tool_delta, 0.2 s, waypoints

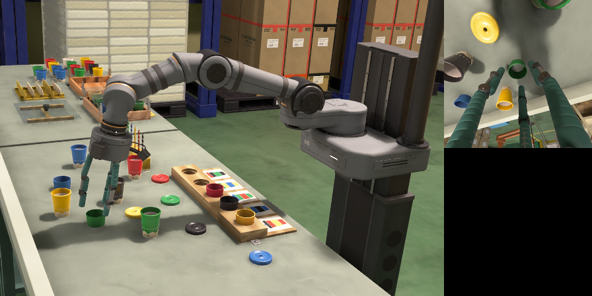R -280 649 1321, -19 98 -4, 67 10 -74, 63. Base. Camera 706, 2 34 94, 100 -6 0

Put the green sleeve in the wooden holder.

R500499516500500501500
